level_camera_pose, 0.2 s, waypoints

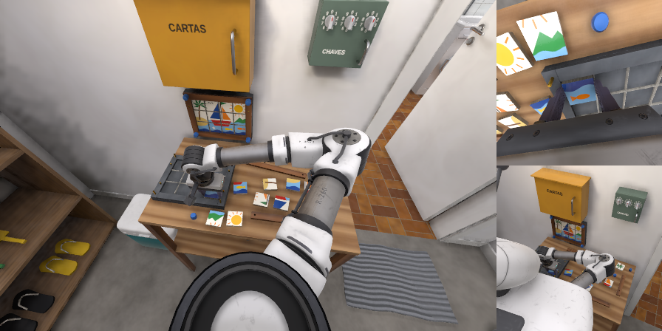R -135 592 376, 3 98 17, -99 0 14, 53. Base. Camera 632, 0 76 65, 100 0 0
R466648344503598517401500514053 B500500500

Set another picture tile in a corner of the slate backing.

R466648344503598517401500515066
